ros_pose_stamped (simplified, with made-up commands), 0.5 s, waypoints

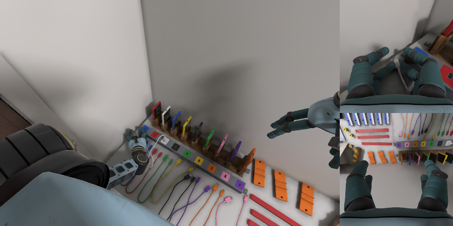R 454 -110 427, 0 0 -100, 0 100 0, 112, tips 19 -66 131, 19 66 131, -19 66 131, -19 -66 131. L 391 456 31, 61 71 -35, 76 -65 -1, 29, tips 19 23 131, 19 -23 131, -19 -9 129, -19 15 131. Base. Camera 116 44 772, 52 36 -78, 57 -82 0
right_pose: {position: {x: 0.4536, y: -0.1100, z: 0.4266}, orientation: {x: 0.000, y: -1.000, z: 0.001, w: 0.001}}
right_gripper: {position: 0.1117}
right_thumb: {thumb_x: 0.0186, thumb_y: -0.0659, thumb_z: 0.1312}
right_index: {index_x: 0.0186, index_y: 0.0657, index_z: 0.1312}
right_middle: {middle_x: -0.0186, middle_y: 0.0657, middle_z: 0.1312}
right_ring: {ring_x: -0.0186, ring_y: -0.0657, ring_z: 0.1312}
left_pose: {position: {x: 0.3914, y: 0.4561, z: 0.0310}, orientation: {x: -0.746, y: -0.340, z: -0.519, w: 0.241}}
left_gripper: {position: 0.0289}
left_thumb: {thumb_x: 0.0186, thumb_y: 0.0225, thumb_z: 0.1313}
left_index: {index_x: 0.0186, index_y: -0.0226, index_z: 0.1308}
left_middle: {middle_x: -0.0186, middle_y: -0.0088, middle_z: 0.1287}
left_ring: {ring_x: -0.0186, ring_y: 0.0153, ring_z: 0.1306}
base: {forward: 0.0000, left: 0.0000, turn_left: 0.000}

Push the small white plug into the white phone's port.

right_pose: {position: {x: 0.4529, y: -0.1098, z: 0.4269}, orientation: {x: 0.000, y: -1.000, z: 0.001, w: 0.000}}
left_pose: {position: {x: 0.3698, y: 0.4339, z: 0.0505}, orientation: {x: -0.796, y: -0.200, z: -0.553, w: 0.142}}
left_gripper: {position: 0.0291}
left_thumb: {thumb_x: 0.0186, thumb_y: 0.0222, thumb_z: 0.1312}
left_index: {index_x: 0.0186, index_y: -0.0227, index_z: 0.1308}
left_middle: {middle_x: -0.0186, middle_y: 0.0024, middle_z: 0.1233}
left_ring: {ring_x: -0.0186, ring_y: 0.0033, ring_z: 0.1258}
